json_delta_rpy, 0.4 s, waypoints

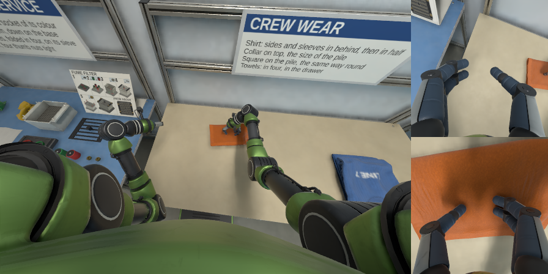R 622 -123 822, 1 0 -100, 12 -99 0, 48, tips 0 -33 145, 12 31 146, -12 32 146. L 480 318 1063, 61 8 -79, 21 -97 6, 39, tips 0 29 146, 12 -27 146, -12 -27 147. Base. Head 6 60. Camera 99 7 1654, 49 5 -87, 10 -100 0

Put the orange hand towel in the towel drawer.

{"right": {"position": {"x": -0.1, "y": 0.2, "z": -2.8}, "rotation": {"roll": 0.1, "pitch": 0.1, "yaw": 0.0}, "grip": 0.27, "thumb": {"thumb_x": 0.0, "thumb_y": 7.6, "thumb_z": 0.1}, "index": {"index_x": 0.0, "index_y": -7.5, "index_z": 0.0}, "middle": {"middle_x": 0.0, "middle_y": -7.4, "middle_z": 0.0}}, "left": {"position": {"x": 0.5, "y": -0.2, "z": -0.1}, "thumb": {"thumb_x": 0.0, "thumb_y": 0.5, "thumb_z": -0.2}, "index": {"index_x": 0.0, "index_y": -0.5, "index_z": 0.1}, "middle": {"middle_x": 0.0, "middle_y": 0.4, "middle_z": 0.0}}, "head": {"pan": -0.2, "tilt": 0.0}}
